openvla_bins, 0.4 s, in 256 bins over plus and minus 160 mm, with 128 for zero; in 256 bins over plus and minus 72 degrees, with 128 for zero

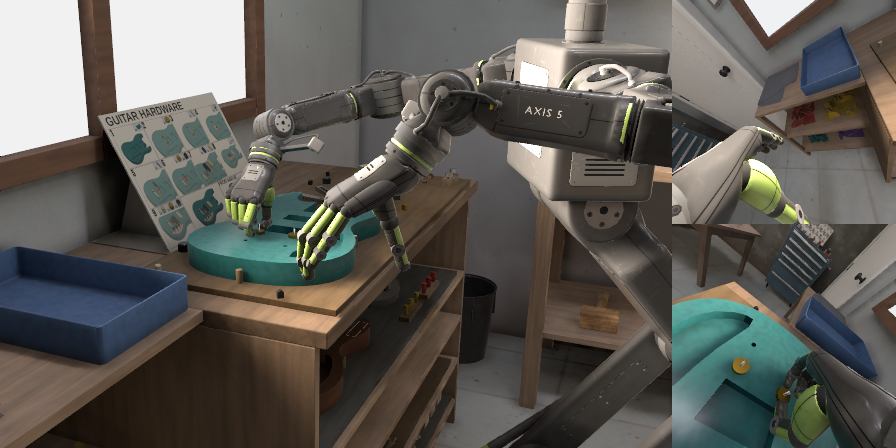R -151 23 1445, -1 96 29, -39 26 -88, 8, tips 18 29 106, 19 61 107, 6 43 72, -10 40 64, -21 39 58. L 24 48 914, -1 96 29, 99 -3 14, 96, tips 15 12 123, 21 -106 124, 4 -106 125, -13 -107 122, -28 -104 102. Base. Camera 496, 1 -96 -29

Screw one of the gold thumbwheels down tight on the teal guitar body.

128 128 128 128 138 131 0 128 132 126 129 124 126 128 128 126 128 128 126 129 129 126 128 128 128 128 128 128 255 128 128 128 128 128 128 128 128 128 128 128 128 128 128 128 128 128 128
